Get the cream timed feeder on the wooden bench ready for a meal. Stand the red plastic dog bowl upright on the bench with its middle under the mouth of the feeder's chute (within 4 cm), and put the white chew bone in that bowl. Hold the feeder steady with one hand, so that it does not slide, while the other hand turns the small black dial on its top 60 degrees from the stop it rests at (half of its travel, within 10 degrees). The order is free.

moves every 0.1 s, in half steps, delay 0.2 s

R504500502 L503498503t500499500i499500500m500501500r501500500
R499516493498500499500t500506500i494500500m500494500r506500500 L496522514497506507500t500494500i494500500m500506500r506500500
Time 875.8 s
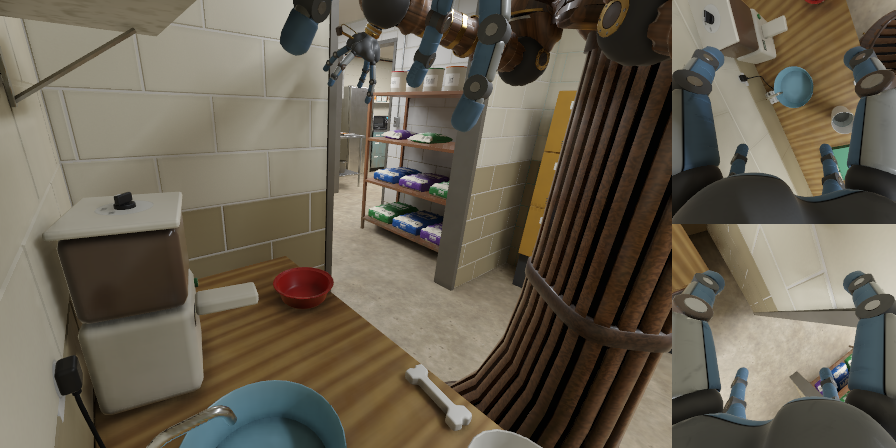C520 R510478583457586529552497585195t500390679i609500679m500609679r391500679e529442463 L512487339462590522558504581195t500610679i610500679m500390679r390500679e603488273

R492538479496498500500t500512500i489500500m500489500r511500500 L482560532495514517500t500488500i488500500m500512500r512500500
R485554470496498500500t500511500i489500500m500489500r511500500 L474584541492520523500t500489500i488500500m500512500r512500500
R482556466496498500500t500509500i489500500m500489500r511500500 L473588543492522525500t500491500i489500500m500511500r511500500e511604535
R484556465496498500500t500506500i489500500m500489500r511500500 L473588543491522527500t500494500i489500500m500511500r511500500e521604542
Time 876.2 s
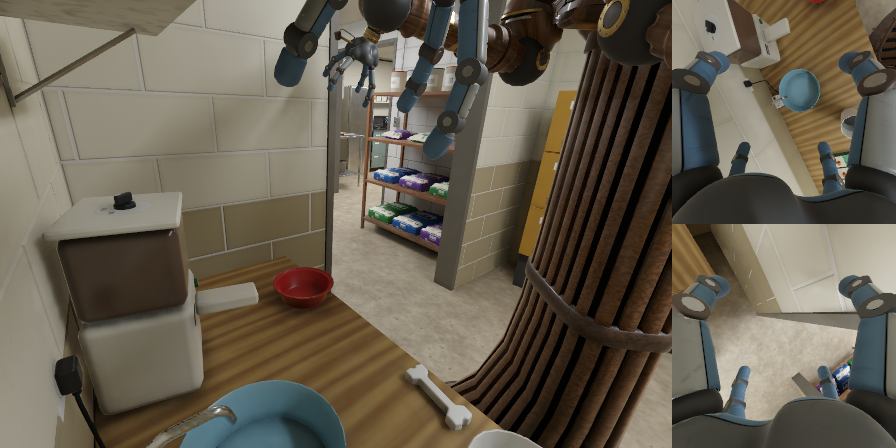C520 R508484580457586527551499586182t500399679i601500679m500601679r399500679e529444461 L509496343457587523563511577182t500601679i601500679m500399679r399500679e603496274

R487556469496498500500t500505500i489500500m500489500r511500500 L475586544491522527500t500495500i489500500m500511500r511500500e526606550
R487556469494498500500t500505500i489500500m500489500r511500500 L477588544491520527500t500495500i489500500m500511500r511500500e534608558
R487556469493498501500t500507500i489500500m500489500r511500500 L479590543491520527500t500493500i489500500m500511500r511500500e545608567
R489544476496498500500t500508500i489500500m500489500r511500500 L485570535493518521500t500492500i489500500m500511500r511500500e543584557
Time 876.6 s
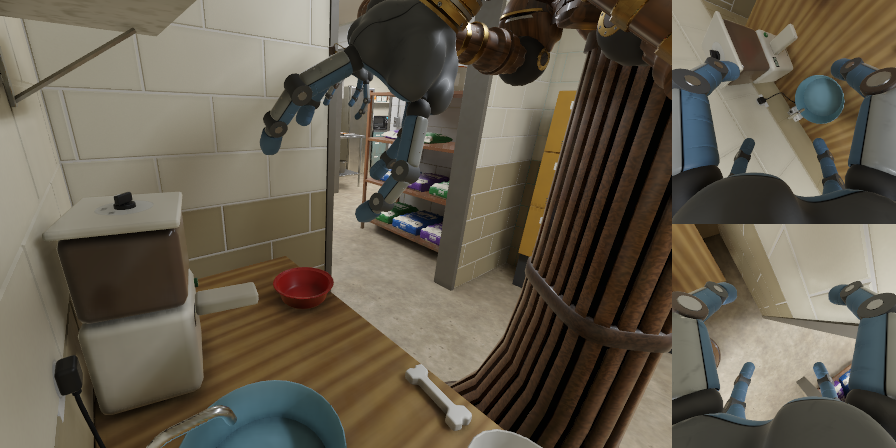C520 R504497572457587524550501587161t500408679i588500679m500588679r412500679e531452454 L502516353445579525571529564160t500592679i587500679m500413679r413500679e607519284

R494524484t500508500i489500500m500489500r511500500 L494540519497510512500t500491500i488500500m500512500r512500500
R499514493t500508500i489500500m500489500r511500500 L501524509497506507500t500491500i488500500m500512500r512500500e515538532
R500512496497500501500t500509500i489500500m500489500r511500500 L501520509498504506500t500491500i488500500m500512500r512500500e502558553
R500510496t500509500i488500500m500488500r512500500 L500518511498504506500t500491500i488500500m500512500r512500500e492578575
